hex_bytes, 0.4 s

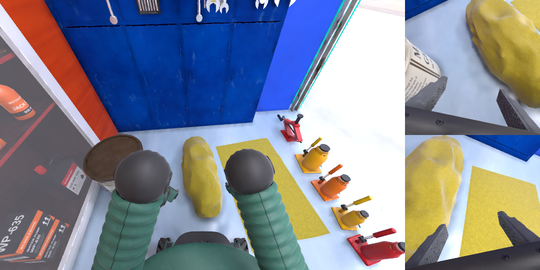R 174 779 401, 3 77 64, 79 -41 45, 91. L -175 771 357, -6 84 55, 86 32 -40, 91. Base. Head 0 47. Camera 1098, 0 73 68, 100 0 0

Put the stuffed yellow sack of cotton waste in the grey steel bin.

88585D95A8A09F157A2BD86B7D58FC8BFA059F92B8800800800800800
